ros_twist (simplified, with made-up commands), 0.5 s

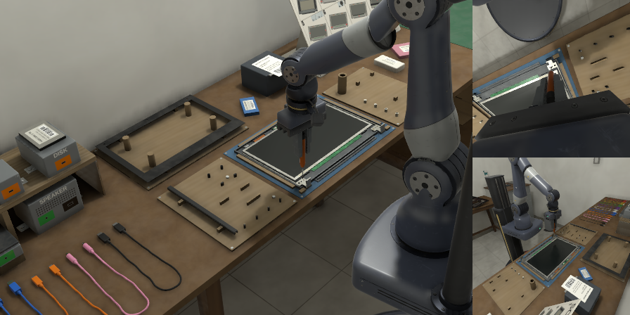R 392 -11 909, 0 0 -100, 29 96 0, 13. Camera -263 1010 1816, 51 -61 -60, -80 -60 -7

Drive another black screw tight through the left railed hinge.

twist: {linear: {x: 0.003, y: -0.014, z: -0.015}, angular: {x: 0.02, y: 0.00, z: 0.05}}
gripper: {position: 0.000}
